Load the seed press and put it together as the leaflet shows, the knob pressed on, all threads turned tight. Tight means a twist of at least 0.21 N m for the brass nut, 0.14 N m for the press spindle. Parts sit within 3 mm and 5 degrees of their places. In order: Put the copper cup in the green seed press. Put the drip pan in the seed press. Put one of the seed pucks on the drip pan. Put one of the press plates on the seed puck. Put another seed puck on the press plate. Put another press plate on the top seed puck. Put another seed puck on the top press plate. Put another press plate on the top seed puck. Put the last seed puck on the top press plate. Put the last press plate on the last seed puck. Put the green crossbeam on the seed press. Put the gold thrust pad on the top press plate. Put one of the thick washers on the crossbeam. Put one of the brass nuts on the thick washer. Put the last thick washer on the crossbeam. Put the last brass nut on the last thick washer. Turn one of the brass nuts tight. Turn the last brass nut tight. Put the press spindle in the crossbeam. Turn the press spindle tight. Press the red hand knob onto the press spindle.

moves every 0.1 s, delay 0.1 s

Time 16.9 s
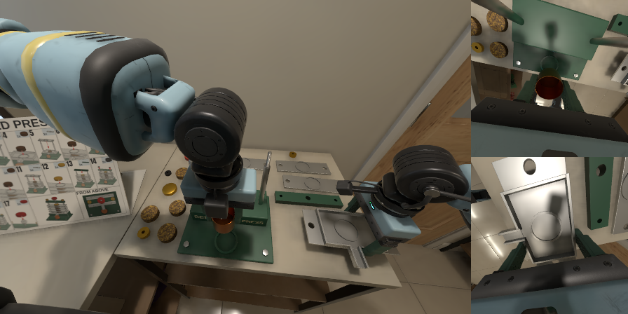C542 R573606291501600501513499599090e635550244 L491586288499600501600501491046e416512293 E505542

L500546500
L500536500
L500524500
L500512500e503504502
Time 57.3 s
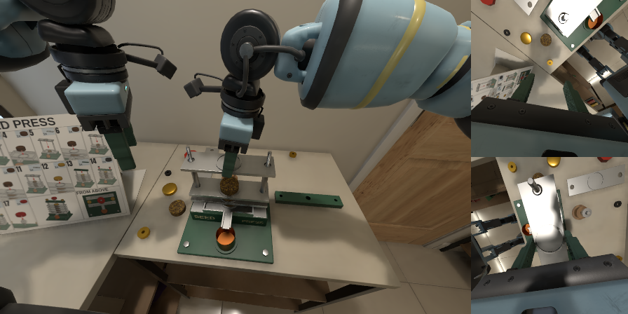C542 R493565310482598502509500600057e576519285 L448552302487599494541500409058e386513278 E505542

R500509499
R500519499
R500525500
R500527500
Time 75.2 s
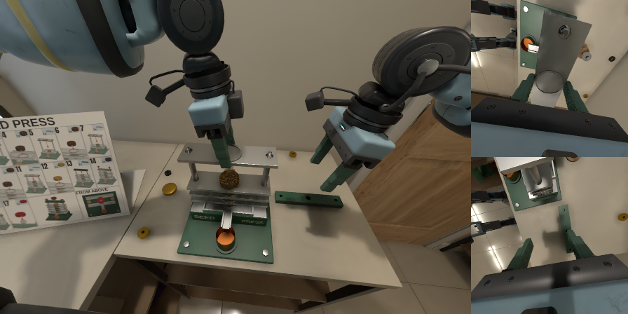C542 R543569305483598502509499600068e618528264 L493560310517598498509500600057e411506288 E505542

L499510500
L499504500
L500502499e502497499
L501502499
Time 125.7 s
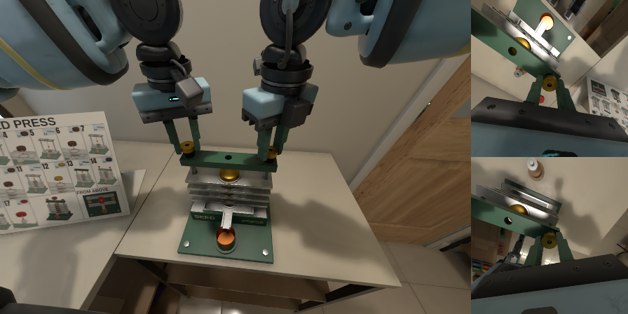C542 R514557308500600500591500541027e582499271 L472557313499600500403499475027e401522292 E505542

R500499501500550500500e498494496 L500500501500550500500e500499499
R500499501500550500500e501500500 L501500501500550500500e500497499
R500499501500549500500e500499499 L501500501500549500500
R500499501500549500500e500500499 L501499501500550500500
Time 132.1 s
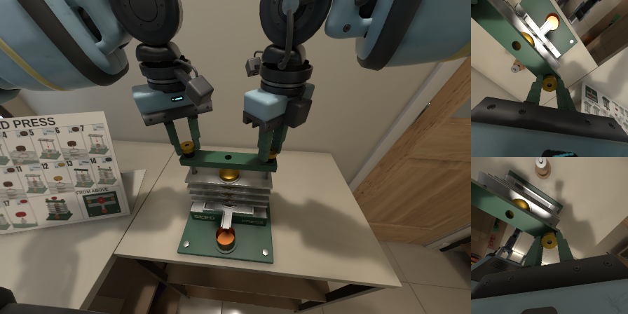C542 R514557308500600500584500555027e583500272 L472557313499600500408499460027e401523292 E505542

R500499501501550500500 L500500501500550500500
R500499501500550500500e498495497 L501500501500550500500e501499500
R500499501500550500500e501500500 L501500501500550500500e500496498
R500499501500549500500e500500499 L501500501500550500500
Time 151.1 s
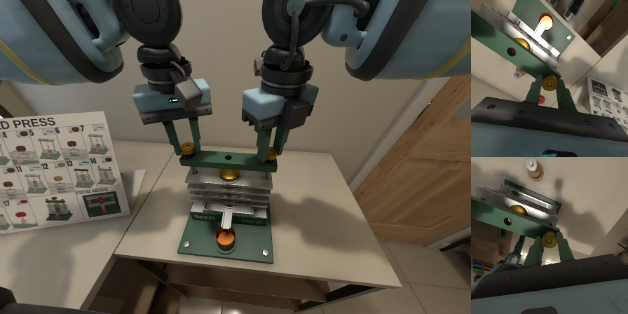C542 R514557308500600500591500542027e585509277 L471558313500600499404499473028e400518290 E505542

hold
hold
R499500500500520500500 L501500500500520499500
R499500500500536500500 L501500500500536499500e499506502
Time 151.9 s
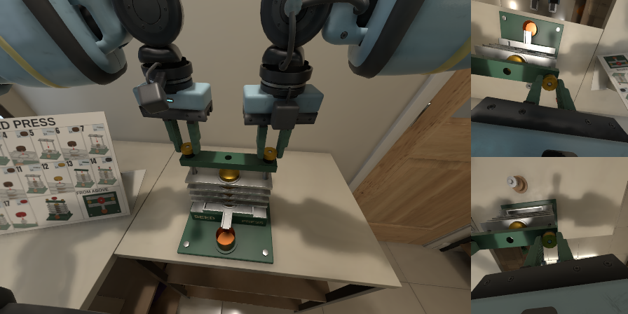C542 R514557308500600500600500502027e584506276 L472558313499600499401499515027e401520291 E505542

R499500500500502501514 L500500500501502499514
hold
L500500500500501500500
hold
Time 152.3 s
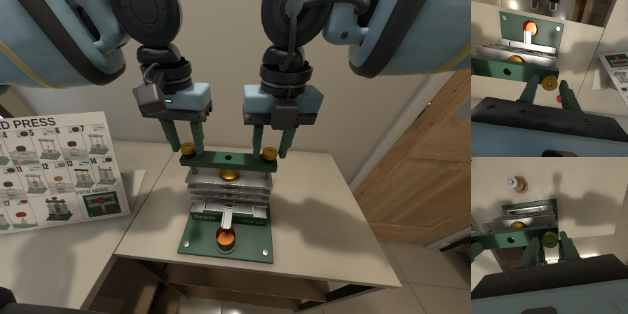C542 R514557308499600500600501501041e585506276 L472558313500600500401500516041e401520291 E505542

R501494500 L501493500
R501482500 L501479501
R504473499 L503468505500498500505
R509470499e502487490 L507465511499494500500
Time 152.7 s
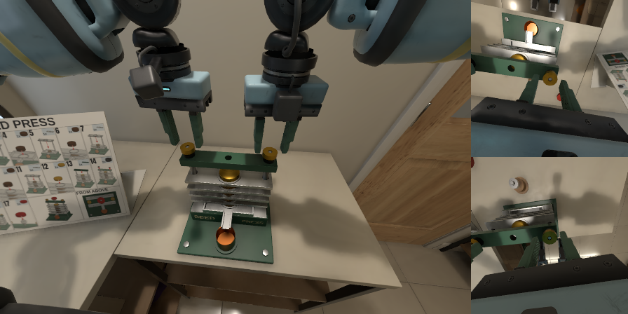C542 R515552308499600501600501501041e584505275 L472552313500600500401500516041e402518291 E505542

R517475499 L512470519499489500500
R524484498 L517478525498484500500
R529497497 L519487529498482501500e533489504
R531509497 L520495531498481501500e534493504
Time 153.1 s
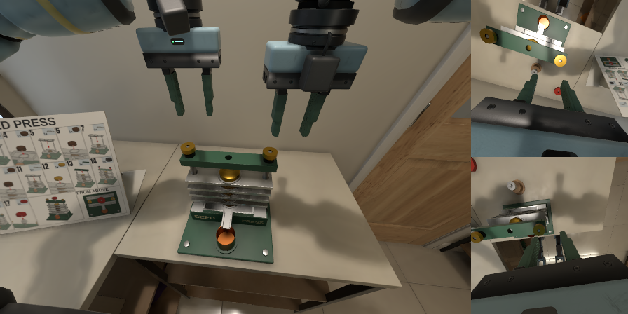C542 R523543307499600501600501501041e589501270 L478540322500600497400500497046e412512292 E505542

R530521498 L520503531499481500500e533499506
R528532498 L519511531499481499500e530505507
R526538498 L517520528499482499500
R524540498 L514528522499483499500
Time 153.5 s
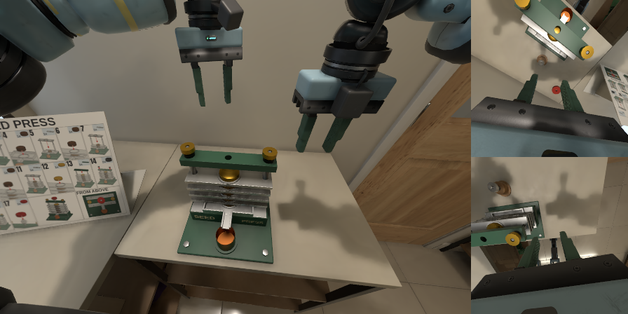C542 R536554306499600501600501501041e601506267 L486542336502600494405500469046e426511294 E505542

R520536498 L510532515499483500500
R515528498 L506531509498482499500
R509518498 L503531505499482499500e494513505
R503507499 L501534503499482499500e490512504
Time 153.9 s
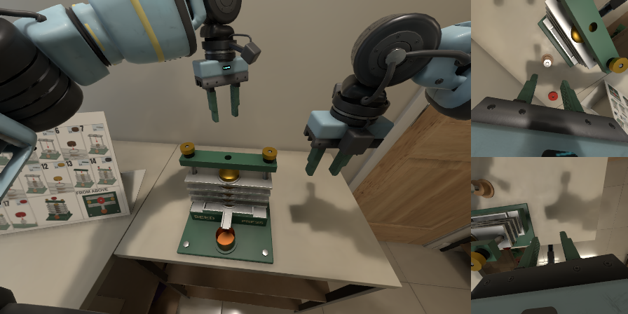C542 R544568305499600501600501501041e610515265 L490555341504600492417499445046e431518298 E505542

L501538501499481498500e488515505
R500500501e499497499 L501540500498481498500e487518505
L501541500498482498500e488518504
L501540500499482498500
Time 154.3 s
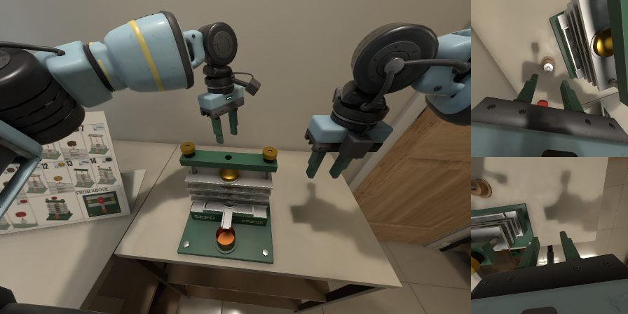C542 R544569305499600501600501501041e611515265 L491572342508599492436499423046e426525300 E505542

L500538500499483499500
L501530500499486499500
L501521500500490499500
L500509500
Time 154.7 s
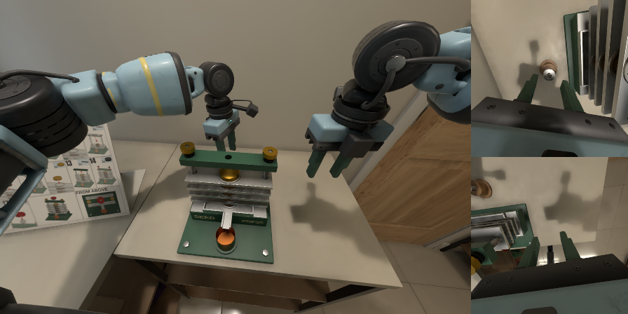C542 R544568305499600501600501501041e610515265 L491587342512599493455499410046e423532301 E505542

hold
hold
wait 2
R500501500
hold
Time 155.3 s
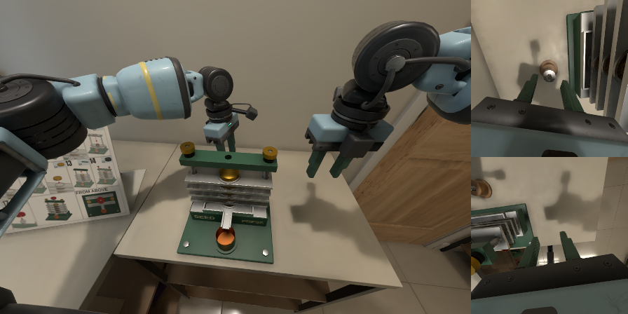C542 R544568305499600501600501501041e610515265 L491588342512599494457500410046e422533301 E505542

R500501500
hold
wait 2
L500508500
L500517499
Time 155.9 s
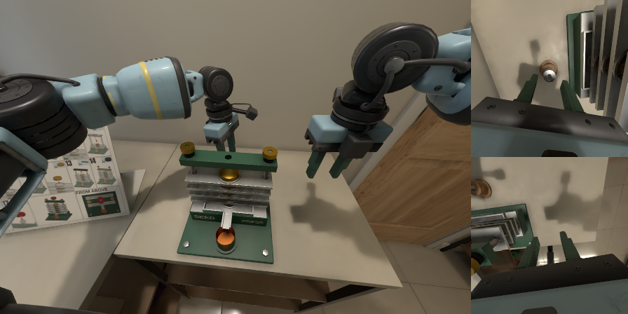C542 R544569305499600501600501501041e610515265 L491588342512599494457500410046e422533301 E505542

L499520500e499506501
L500517500
L501515500
L500515499
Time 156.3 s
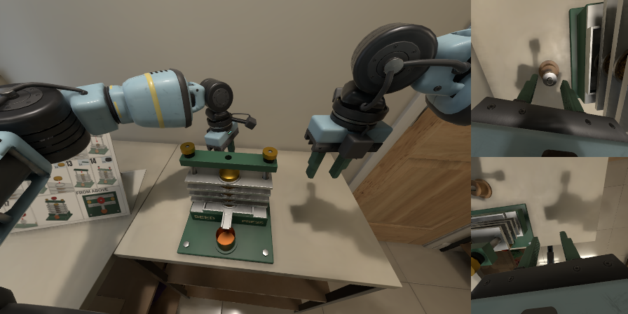C542 R544569305499600501600501501041e611515265 L491596342512599494457500410046e422536302 E505542

L500509500
hold
L500500500
L500500500500500500474
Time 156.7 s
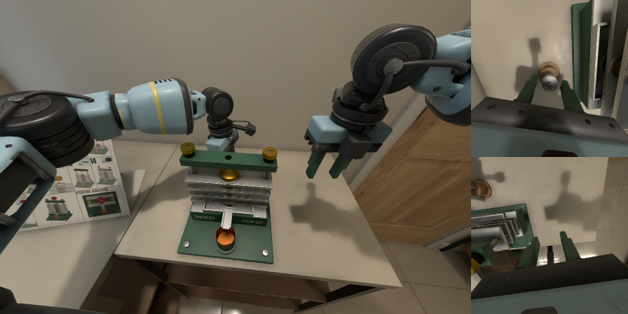C542 R544569305499600501600501501041e611515265 L491600342512599494457500410046e422539302 E505542

hold
hold
hold
L500498500
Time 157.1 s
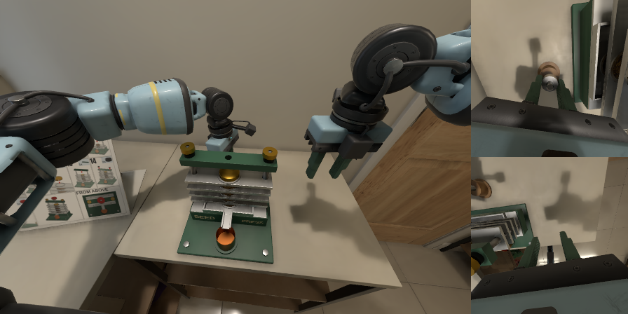C542 R544569305499600501600501501041e610515265 L491600342512599494457500410029e422539302 E505542

L500491500
L500483500
L500479500
L500478500
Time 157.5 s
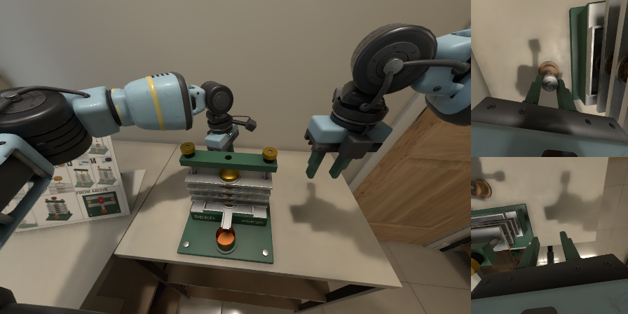C542 R544569305499600501600501501041e610515265 L491596342512599494457500410029e421537302 E505542

L500478500
L500482500
L500490500e502492500
L500496500
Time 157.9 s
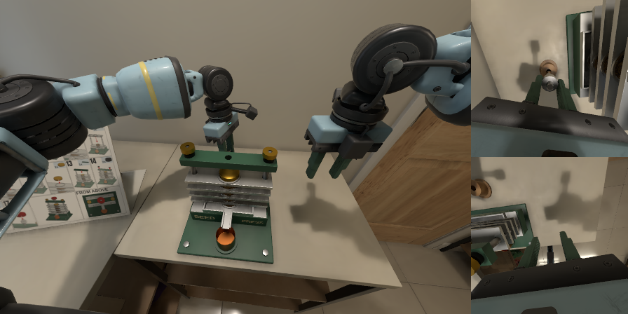C542 R544569305499600501600501501041e610515265 L491587342512599494457500410029e422533301 E505542

hold
hold
L500490500499496500500
L500477500499492500500
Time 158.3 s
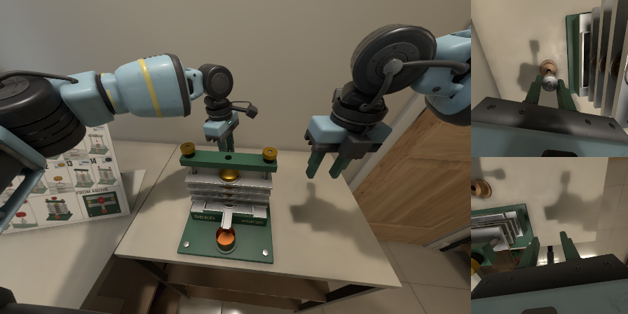C542 R544569305499600501600501501041e610515265 L491587342512599494458499409029e422532301 E505542

L501463500500488500500
L500454501500485500500e502475493
L500449501500483500500e505472492
L500449501500482500500e506473491
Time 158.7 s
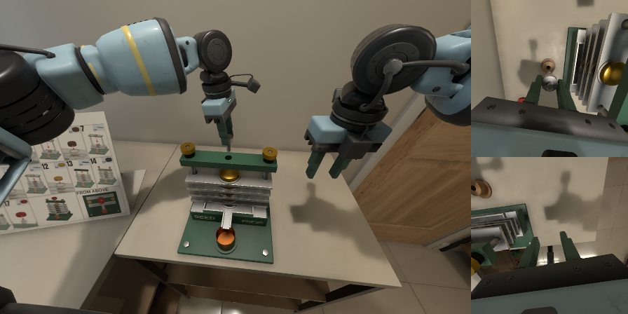C542 R544569305499600501600501501041e610515265 L491570342513599496476499403029e423525299 E505542

L500450501500482500500e508475491
L500448500500483500500e510475490
L500451499500483500500e512476490
L501453498500482500500e512477488
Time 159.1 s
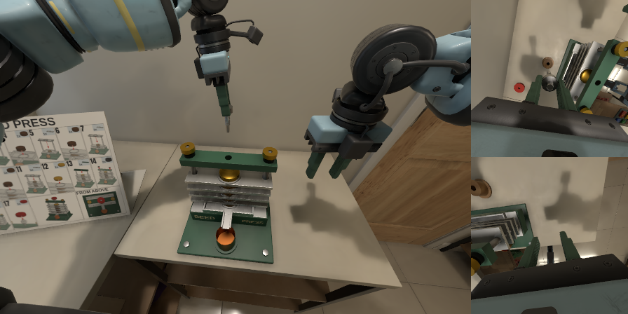C542 R544569305499600501600501501041e610515265 L491547342514599499503499400029e426514295 E505542

L501457495500483500500
L500461492500484500500
L501463484500485500500
L501466476500485500500
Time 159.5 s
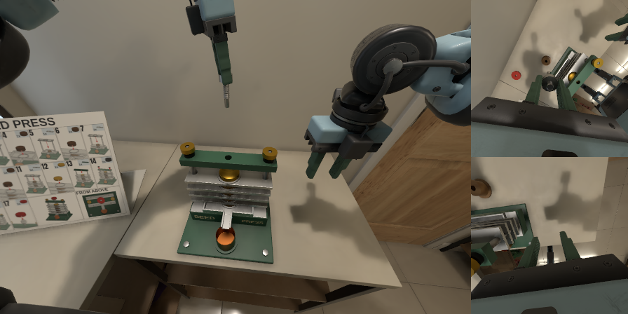C542 R544569305499600501600501501041e610515265 L491529339514599503529499404029e431504290 E505542

L502473467501485500500e489478483
L502483461500484500500e483480483
L501496459500483500500e479486486
L501509462499484500500e478495492
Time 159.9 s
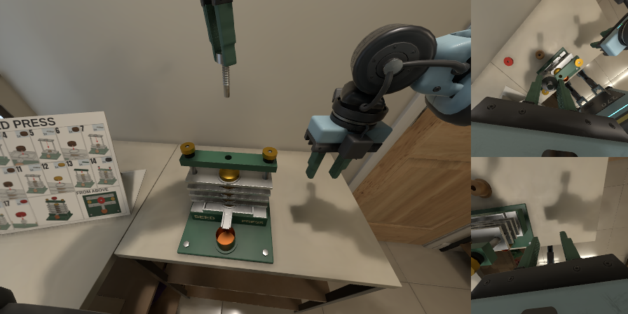C542 R544569305499600501600501501041e610515265 L492519324513599507550500414029e427496284 E505542

L501521469499486500500e480504500
L501529477500486500500e483512506
L501536485500484500500e487516510
L500538491499483499500
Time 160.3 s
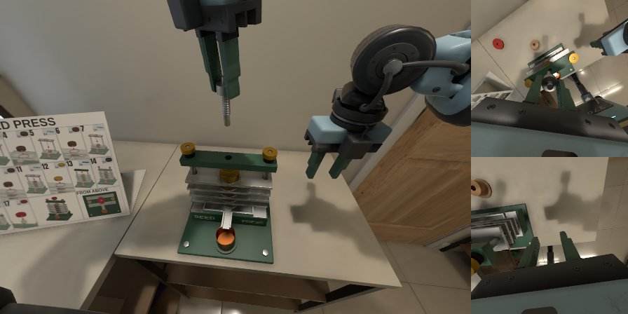C542 R544569305499600500600501501041e611515265 L492529312510599510569500427029e418496283 E505542

L500534496499486499500e493514509
L500528499500490500500e496516510
L500516500500495500500
L500504500500498500500
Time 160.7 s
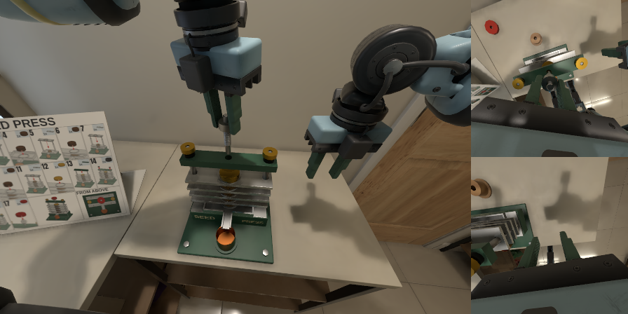C542 R544569305499600501600501501041e611515265 L493543310509599512581500442029e415503287 E505542

L500499500
hold
hold
L500502500
L500504500499500501500
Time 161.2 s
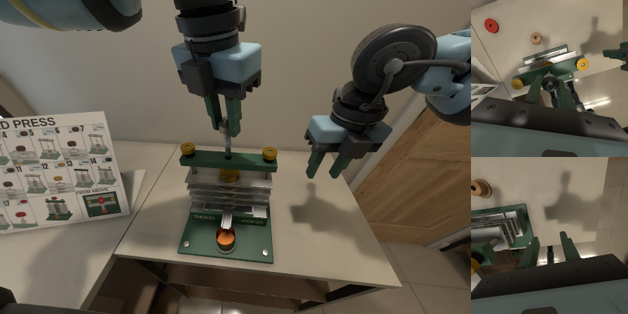C542 R544569305499600501600501501041e610515265 L492544311508599512582500442029e415504287 E505542

L500504500
L500503499
L500502499
L501501500
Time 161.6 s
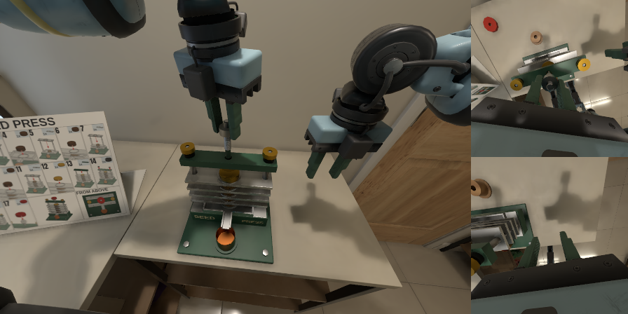C542 R544569305499600501600501501041e610515265 L493545310508599511582500442029e415504288 E505542

L501502501
L500502501
L499502500
hold
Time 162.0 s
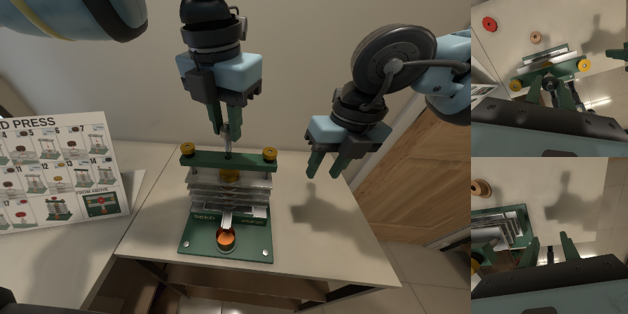C542 R544569305499600501600501501041e610515265 L493546311508599511582500442029e415505288 E505542

L500501499
hold
hold
hold
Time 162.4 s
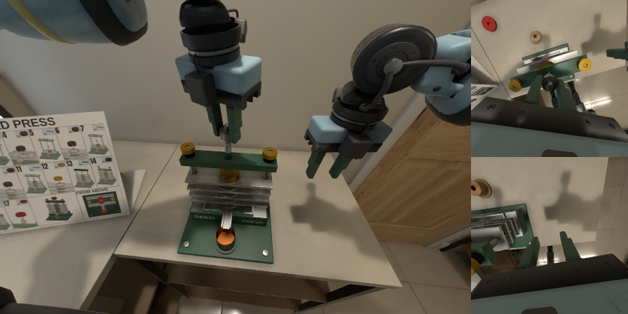C542 R544569305499600501600501501041e610515265 L493547310508599511582500442029e415505288 E505542

L500502500
L500506500
L500508500
L500507500
L500507500
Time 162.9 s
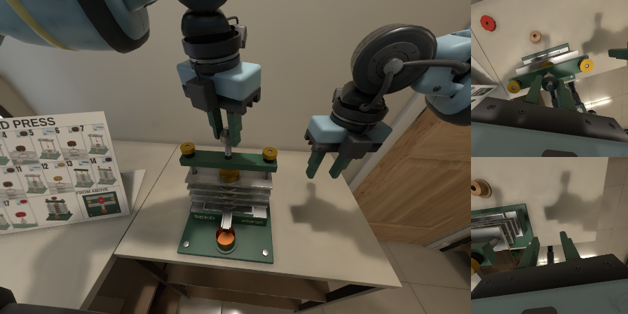C542 R544569305499600501600501501041e610515265 L493549310507599511582500442029e415506289 E505542

L500506500
L500503500
hold
hold
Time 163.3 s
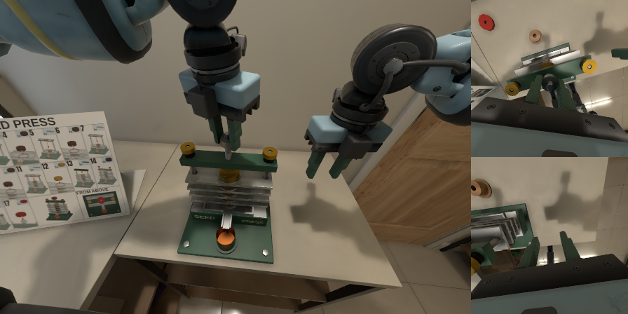C542 R544569305499600501600501501041e611515265 L493552310507599511582500442029e414507290 E505542

L500501501500500499512
hold
L500501500500500500500
hold
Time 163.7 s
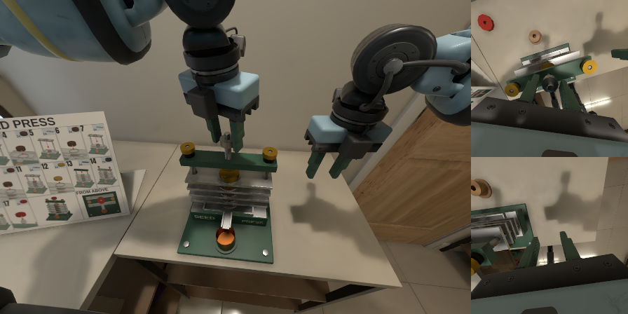C542 R544569305499600501600501501041e610515265 L493552311508599511582500442041e414507290 E505542

L501500500497500503500
L501500500491500507500
L501500501489490507500
L501500501494471503500e510492497
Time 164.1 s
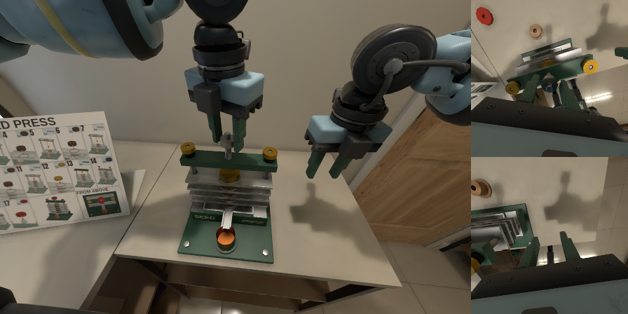C542 R544569305499600501600501501041e611515265 L493552311501600502583500444041e418508291 E505542

L500500500499458501500
L499499499500455500500
L500499500500455500500e500488492
L500500501500454500500e500494496
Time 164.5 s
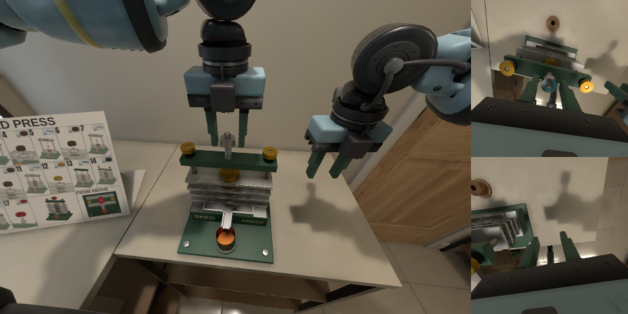C542 R544569305499600501600501501041e611515265 L493552311500600499600500501041e421504289 E505542

L500500500500453500500
L500501500500454500500e499499499
L500500500501454500500e500499500
L500500500500454500500
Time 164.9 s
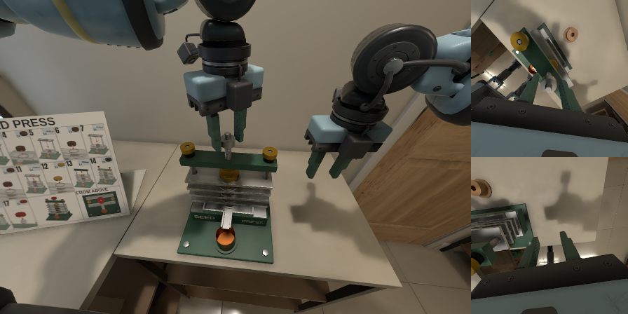C542 R544569305499600501600501501041e611515265 L493552311500600499575501566041e421502287 E505542

L500500500500454500500
L500500500500454500500
L500500499500465500500e503489492
L500500500500483500500
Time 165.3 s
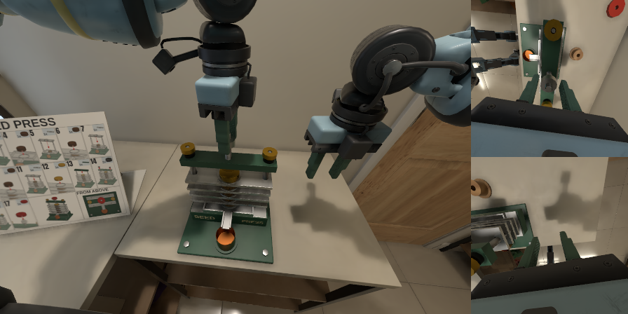C542 R544569305499600501600501501041e610515265 L493552311500600499517501598041e421499286 E505542

hold
hold
L500500500500501500479
hold
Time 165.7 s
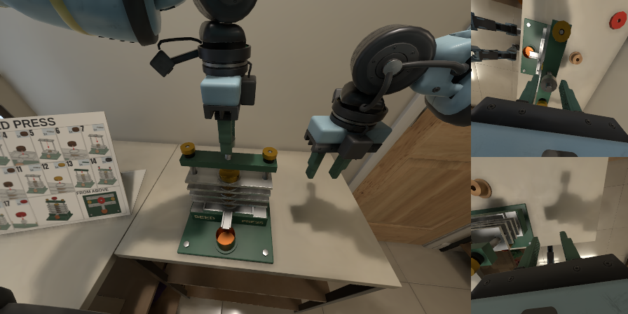C542 R544569305499600501600501501041e610515265 L493552311500600499509501600041e422497284 E505542

hold
hold
hold
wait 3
L500500501501522500500
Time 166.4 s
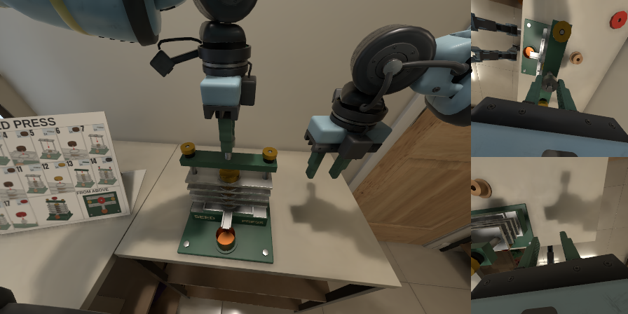C542 R544569305499600501600501501041e611515265 L493552310500600499510501600029e422497284 E505542

L500500501500545500500
L500500501500554500500e497515510
L500500501500555499500
L500500501500555499500e497514509
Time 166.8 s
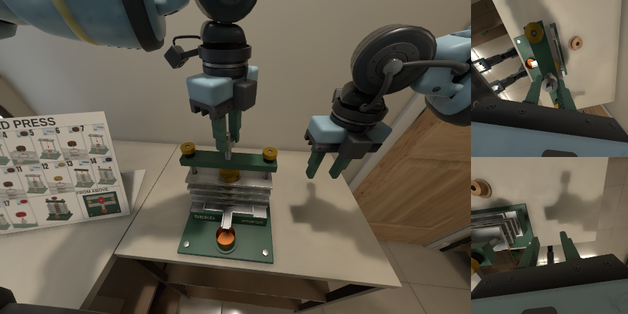C542 R544569305499600501600501501041e611515265 L493552310499600499567501574029e421502288 E505542

L500500501500555499500
L500500501500555499500
L500500501500554499500e499513507
L500500501500554499500
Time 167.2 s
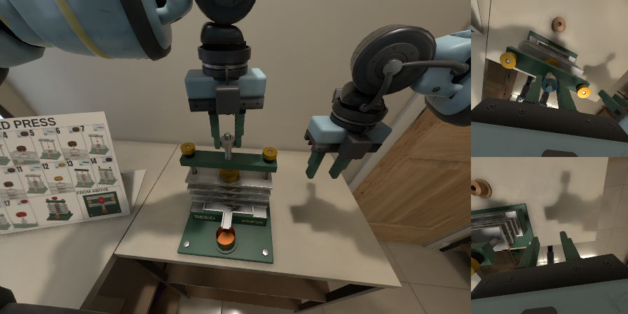C542 R544569305499600501600501501041e611515265 L493552310499600500600501501029e420508292 E505542

L500500501500555499500
L500500501500555499500e500512506
L501500501500554499500
L501500501499555499500
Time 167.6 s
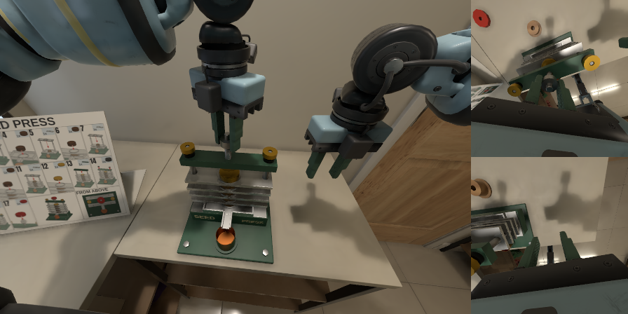C542 R544569305499600501600501501041e611515265 L493552310499600500569501428029e420513294 E505542

L501500501499555499500e501513506
L501500501499555499500
L501500501500554499500e502509504
L501500501500554499500
